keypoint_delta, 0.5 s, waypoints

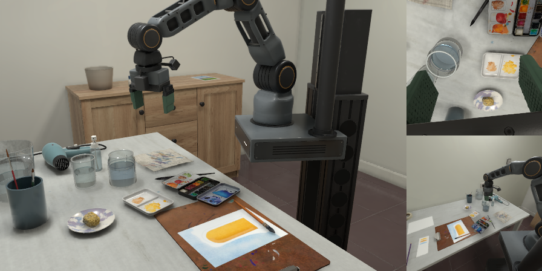R -142 227 988, 5 99 12, 88 1 -47, 94. Camera 469, 0 31 95, 100 0 0

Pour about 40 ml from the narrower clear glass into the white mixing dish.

R461524491476497475502499555
